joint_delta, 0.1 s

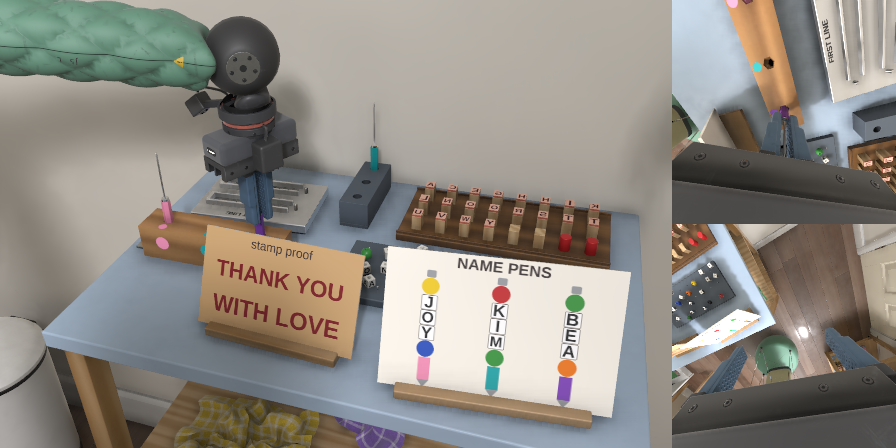R joints 121 50 -96 103 -67 102 -125, 716 -255 329, 0 0 -100, 0 -100 0, 110. L joints 119 54 -120 108 -76 79 -59, 741 314 90, 0 0 -100, 95 -30 0, 10. Torso joints 487. Camera 154 -184 553, 71 46 -54, 52 -85 -3

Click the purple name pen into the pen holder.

R499499500497500500498500 L487499497499493491500490 T499
